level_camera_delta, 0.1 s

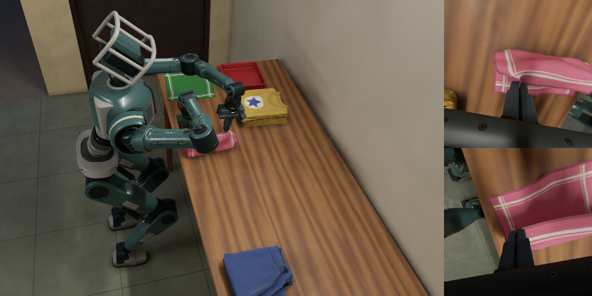R -65 1287 1350, 9 100 2, 95 -9 29, 2. L 83 1282 1402, -13 99 -3, -95 -13 -30, 2. Base. Camera 1384, 3 71 70, 100 -5 0

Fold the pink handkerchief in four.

R497519506500498500498 L496519511500497500498 B500500500
